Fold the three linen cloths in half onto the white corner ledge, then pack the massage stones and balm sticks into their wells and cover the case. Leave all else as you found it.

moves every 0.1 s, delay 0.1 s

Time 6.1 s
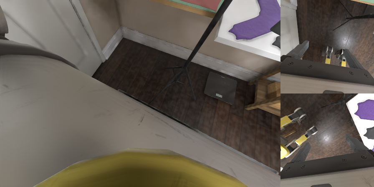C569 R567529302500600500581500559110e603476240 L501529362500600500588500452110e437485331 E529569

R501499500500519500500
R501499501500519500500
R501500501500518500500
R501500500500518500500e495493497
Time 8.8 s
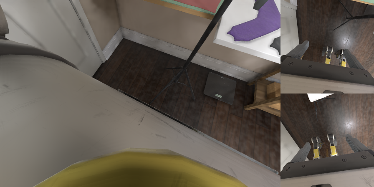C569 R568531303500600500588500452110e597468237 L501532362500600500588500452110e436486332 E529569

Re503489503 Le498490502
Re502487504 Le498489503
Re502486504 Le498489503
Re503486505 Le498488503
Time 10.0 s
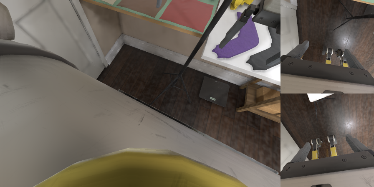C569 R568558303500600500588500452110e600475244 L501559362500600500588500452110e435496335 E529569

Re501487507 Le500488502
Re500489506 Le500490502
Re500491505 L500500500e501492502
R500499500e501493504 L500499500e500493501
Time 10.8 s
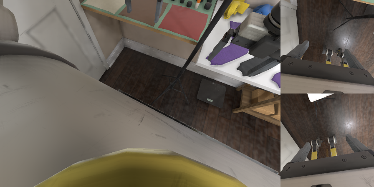C569 R568568303500600500588500452110e601479248 L501569362500600500588500452110e435500337 E529569

R500499500
hold
hold
R500502503502501498495 L502502496502501499495
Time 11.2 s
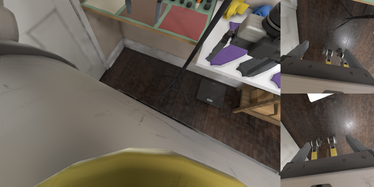C569 R568568303500600500588500452110e601479248 L501569362500600500588500452110e435500337 E529569

R499505507504502497486e500504504 L505505491504502497486
R499509510505503496500e502509507 L508508486506503496500
R499512513507504495491e501509509 L511511482507504495491
R499512514508505494500e499509511 L512512480508505494500
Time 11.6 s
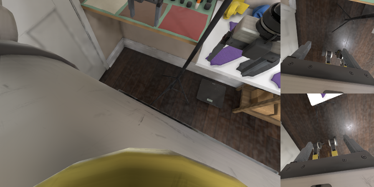C569 R568571306505600506586499449087e600482251 L504572357505600507586500449087e433500336 E529569

R499512514508505494491e498510512 L511512480508505494491
R499512514508504495500e498511512 L511511480507504494500
R499512515508504495491e498512512 L512512479507504494491
R499512515508505494500e498514513 L512512479508505494500
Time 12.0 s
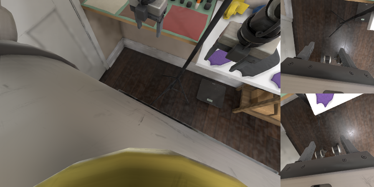C569 R568577312514597517582498443069e600486257 L509577349514597518582498443069e433501336 E529569

R499512514509505494491e497515514 L511511480508505494491
R499512514509505494500e494511514 L511511480508505494500
R499512514508504494491e491508515 L511512479508505494491
R500512514508504494500e492512515 L512511479507504494500
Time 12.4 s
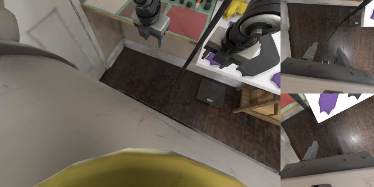C569 R567582319524593528578499437051e597492263 L514582340524593529578499437051e437503338 E529569

R500511513508504494495e496517513 L511510480507504495495
R500509511506504496500e495514511 L509509484506504496500
R499506508505503497500e495508508 L507506489505503496500
R499503504 L504503494
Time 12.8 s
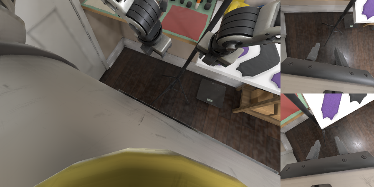C569 R567587324533588535574500432046e595497268 L519587332533587536574500432046e442507340 E529569

hold
hold
hold
Le495507501
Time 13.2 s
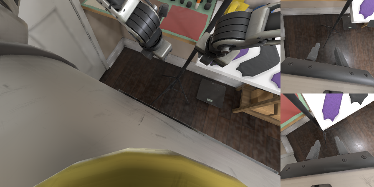C569 R567587325534587537573500432046e595498268 L519587331534587537573500432046e443508340 E529569

Le491522501
Le487532501
Le487536500
Le487536498
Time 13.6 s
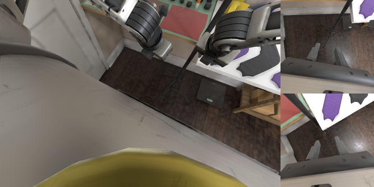C569 R567587325534587537573500432046e595497268 L519586331534587536573500432046e438519340 E529569

Le489536496
Le491536494
Le493534493
Le495535491
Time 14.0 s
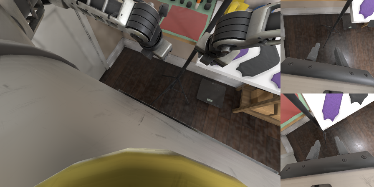C569 R567587325534587537573500432046e595498268 L519587331534587536573500432046e434535338 E529569

Le496534490
Le498533488
Le500533487
Le501534485
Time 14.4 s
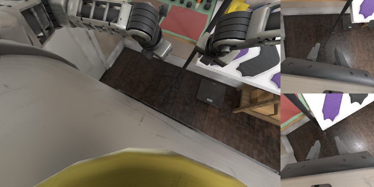C569 R567587325534587537573500432046e595498268 L519587331534587536573500432046e432550333 E529569

Le503534483
Le504533481
Le506533479
Le509533477
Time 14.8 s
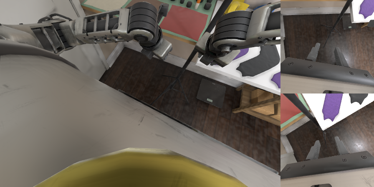C569 R567587325534587537573500432046e595498268 L519587331534587536573500432046e434564324 E529569

Le511532475
Le513531472
Le515529470
Le517527469
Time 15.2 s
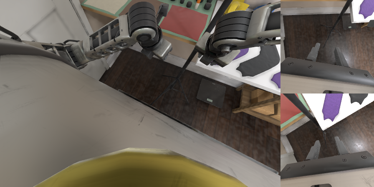C569 R567587325534587537573500432046e595498268 L519587331534587536573499432046e439578312 E529569

Le520525468
Le519520471
hold
hold
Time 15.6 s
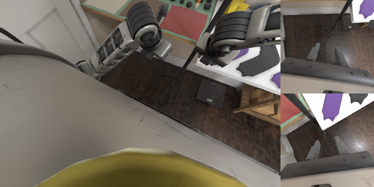C569 R567587325534587537573500432046e595498268 L519587331534587536573499432046e446586302 E529569

hold
E501498
E503482
E507453
E511419
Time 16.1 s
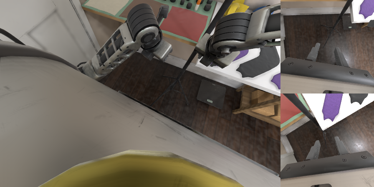C566 R568588323534587536573500431046e595498267 L520588330534587536573500431046e446586301 E529567

E515394
E517384
E516393
E512419
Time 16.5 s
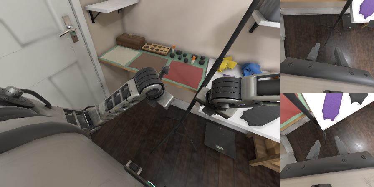C541 R573595311536587534568500427046e596506253 L526595320537587534568500427046e451594297 E533541

hold
hold
hold
hold
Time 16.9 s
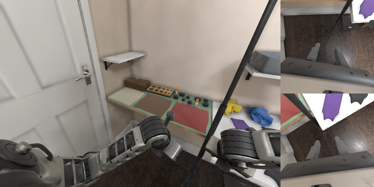C529 R575600306537587533566500425046e597510247 L529600317538587533566500425046e453599296 E534529

hold
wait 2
B502500503
B509500515
B518500530
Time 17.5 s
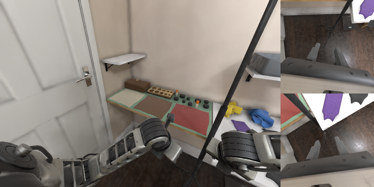C529 R575600306538587533566500425046e597511249 L529600317538587533566500425046e453599296 E534529

L499501502 B522501538
B519501532
B509500516
L501499498 B502500506
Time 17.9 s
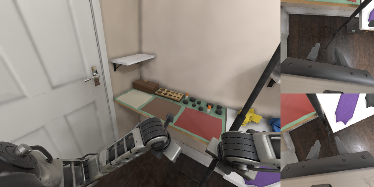C529 R575600306537587533566500425046e597510247 L528600317538587533566499425046e452599295 E534529

B500500508
R500500500 B501500517
B503500526
L499500500 B504500533
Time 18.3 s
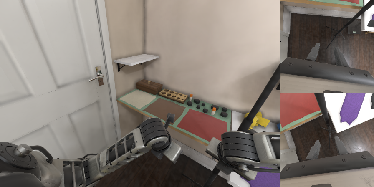C529 R575600306537587533566500425046e597510249 L529600317538587533566500425046e452599295 E534529

B505500540
R499500501 B506500547
B507501553
L500500501 B508501558
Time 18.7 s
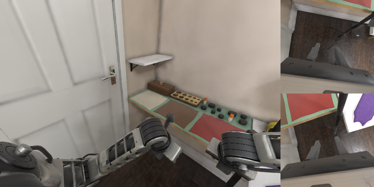C529 R575600306537587533566500425046e596511250 L528600317538587533566500425046e451599295 E534529

B509500563
B509500568
B509501572
L499500500 B509501576
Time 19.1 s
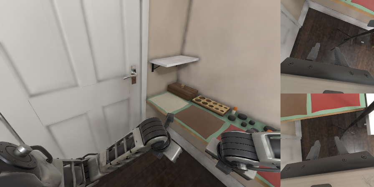C529 R575600306537587533566500425046e596511251 L528600317538587533566500425046e450599295 E534529

B510501579
R500500500 B510501581
B511501582
B511500582
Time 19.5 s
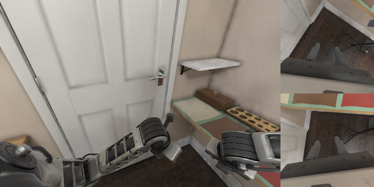C529 R575600306538587533566500425046e597511247 L528600317538587533566500425046e452599296 E534529

B510500582
R500500500 B510501582
B510501581
B510501578
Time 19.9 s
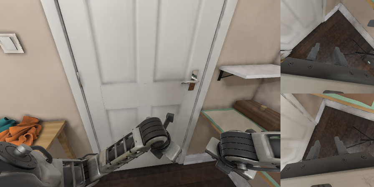C529 R575600306538587533566500425046e597511247 L528600317538587533566500425046e452599295 E534529

B510501575
B510500572
B509500568
B508501563
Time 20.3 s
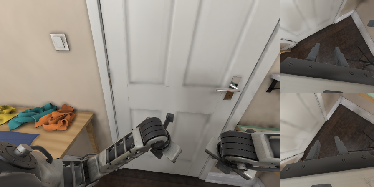C529 R575600306538587533566500425046e596511250 L528600317538587533566500425046e451599295 E534529

B507501558
B506500553
B506500547
B505500540
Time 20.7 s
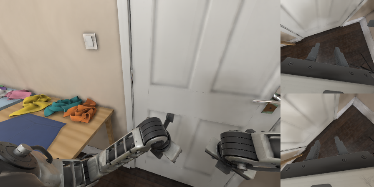C529 R575600306538587533566500425046e597511249 L528600317538587533566500425046e451599295 E534529

R501500500 B504500532
L501500499 B503500525
B503500518
R500500499 B502500511
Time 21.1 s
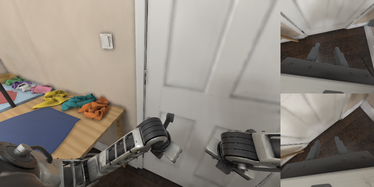C529 R575600306538587533566500425046e597511248 L528600317538587533566500425046e452599295 E534529

B503500504
B512500500
B525500499
B532500500
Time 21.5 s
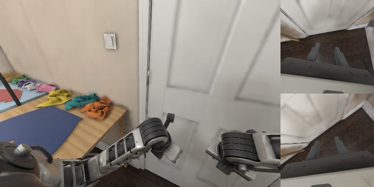C528 R576600306538586533566500425046e599511249 L529600317538586533566500425046e454599298 E534529

B528500500
B515500499
B506500492
B508500478
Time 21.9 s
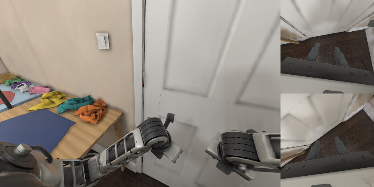C529 R575600306537587533566500425046e597510246 L528600317538587533566500425046e453599296 E534529

R501500500 L501500500 B515500462
B522499448
B527498438
R501500499 L501500499 B529498433
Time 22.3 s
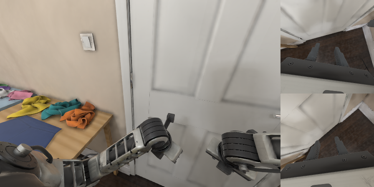C529 R576600306538587533566500425046e599511246 L529600317538587533566500425046e456599298 E534529

B529498433
B527499438
B523499447
B517499460
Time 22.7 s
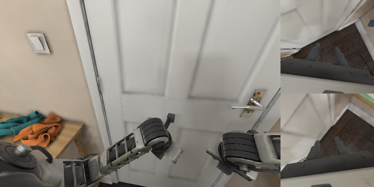C529 R576600306537587533566500425046e599510246 L529600317538587533566500425046e455599297 E534529

B510500476
R499499500 L499499500
R498499501 B500500499
B500500498
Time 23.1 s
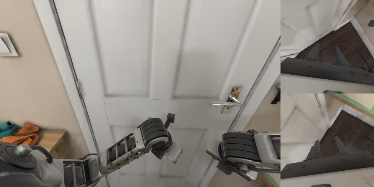C529 R576600306537587533566500425046e597510247 L529600317538587533566500425046e453599295 E534529

L500500500 B502500495
B503500494
B504500492
B504500491
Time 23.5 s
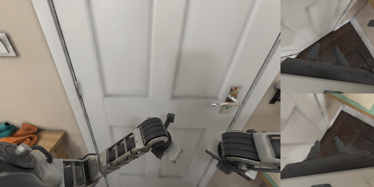C529 R576600306537587533566500425046e598511247 L529600317538587533566500425046e453599296 E534529

B505500489
B505500488
B506500487
B506500486
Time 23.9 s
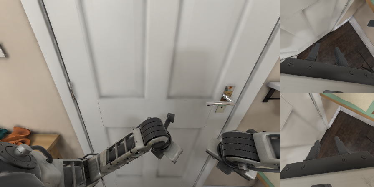C529 R575600306537587533566500425046e598511247 L529600317538587533566500425046e453599296 E534529

B506500485
B507500484
B507499483
B507499483
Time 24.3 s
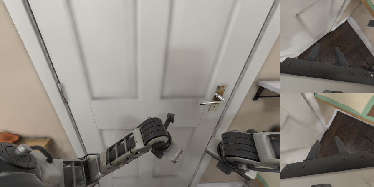C529 R576600306537587533566500425046e598511247 L529600317538587533566500425046e454599296 E534529

B507500483
B508500483
B508500483
B507500483
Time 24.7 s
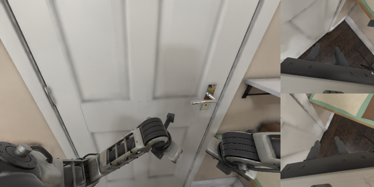C529 R576600306538587533566500425046e598511247 L529600317538587533566500425046e454599296 E534529

B507500483
B507500483
B507500484
B506500486
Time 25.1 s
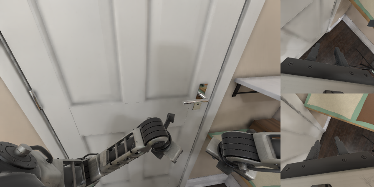C529 R575600306537587533566500425046e598511247 L529600317538587533566500425046e453599296 E534529

B506500487
B505500487
B505500488
B504500490
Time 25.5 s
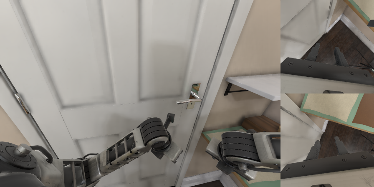C529 R575600306537587533566500425046e598511247 L529600317538587533566500425046e453599296 E534529

B504500492
B503500493
B502500495
B501500496
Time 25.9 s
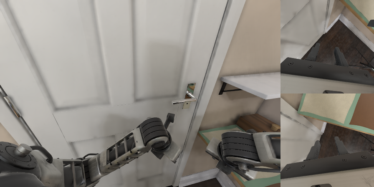C529 R575600306537587533566500425046e597511247 L529600317538587533566500425046e453599296 E534529

hold
hold
hold
B501500499
B501500498
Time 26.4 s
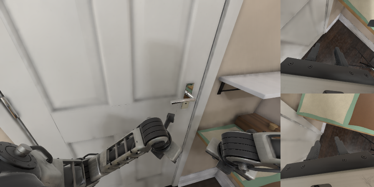C529 R576600306538587533566500425046e597511247 L529600317538587533566500425046e453599296 E534529

B501500497
B502500497
B502500497
B502500496
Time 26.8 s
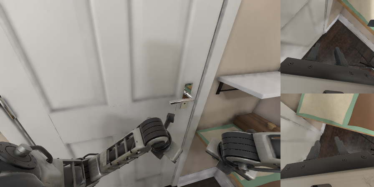C529 R575600306537587533566500425046e597511247 L529600317538587533566500425046e453599296 E534529

B502500495
B502500495
B502500495
B502500494
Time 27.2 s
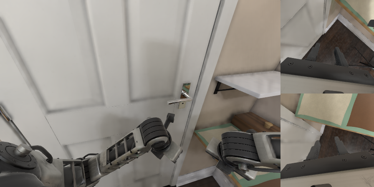C529 R576600306537587533566500425046e597511247 L529600317538587533566500425046e453599296 E534529

B503500493
B503500493
B503500493
B503500493
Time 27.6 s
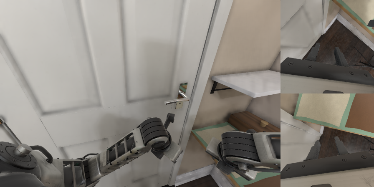C529 R576600306537587533566500425046e597511247 L529600317538587533566500425046e453599295 E534529

B503500492
B504500492
B504500492
B504500492
